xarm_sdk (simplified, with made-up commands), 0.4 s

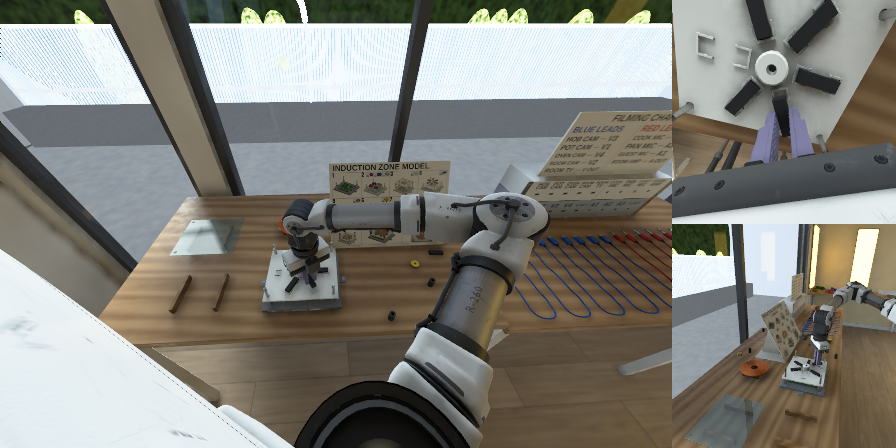R 537 261 88, 0 -1 -100, 85 -52 0, 14. Base. Camera 244 37 629, 66 32 -68, 44 -90 0
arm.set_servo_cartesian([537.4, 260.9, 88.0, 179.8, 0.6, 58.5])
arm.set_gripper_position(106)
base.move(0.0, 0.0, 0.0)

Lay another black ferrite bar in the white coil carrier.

arm.set_servo_cartesian([536.8, 261.6, 80.2, 180.3, 0.4, 58.8])
arm.set_gripper_position(0)
